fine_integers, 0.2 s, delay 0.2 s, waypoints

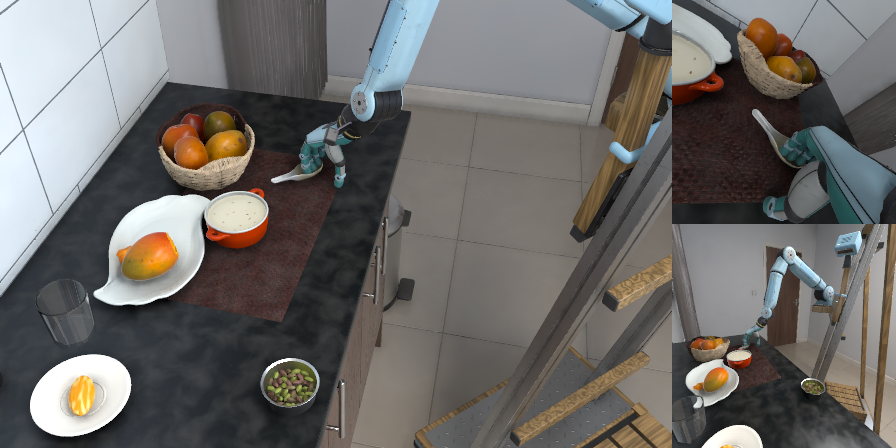R 625 389 22, -3 4 -100, 94 34 -2, 60, tips 15 9 125, 21 84 126, 4 84 125, -12 85 122, -27 87 109. Camera -404 992 953, 63 -39 -67, -53 -85 -1
62484,38851,2249,-17728,-25343,-218,6013,1495,909,12452,2097,8405,12556,408,8439,12533,-1239,8456,12166,-2737,8721,10885

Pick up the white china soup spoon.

62704,38738,4138,-17774,-25323,-196,6047,1517,848,12440,2101,8463,12555,408,8518,12534,-1241,8438,12165,-2737,8725,10883
